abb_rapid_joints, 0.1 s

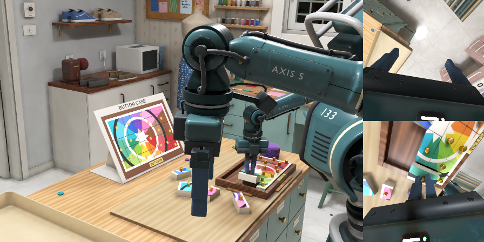R joints 99 100 -120 128 -105 75 108, 272 -407 954, 0 0 -100, -97 -23 0, 10. L joints -4 122 18 91 123 -101 11, 372 451 1290, 0 0 -100, 0 100 0, 110. Torso joints 487. Base. Camera 328 1016 1569, 13 -95 -30, -99 -15 2
T_ROB_R: MoveAbsJ [99.5,100.2,-120.4,128.4,-105.0,74.8,107.7], vmax, fine, tool0;
T_ROB_R: g_MoveTo 10.3;
T_ROB_L: MoveAbsJ [-4.2,122.1,18.5,90.8,122.8,-101.0,10.6], vmax, fine, tool0;
T_ROB_L: g_MoveTo 110.0;
Set_torso [487.1];
Set_base [0.0,0.0,0.0];

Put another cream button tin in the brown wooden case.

T_ROB_R: MoveAbsJ [98.6,99.5,-121.2,128.0,-105.7,73.3,108.1], vmax, fine, tool0;
T_ROB_R: g_MoveTo 0.5;
Set_base [-0.1,-0.1,0.0];
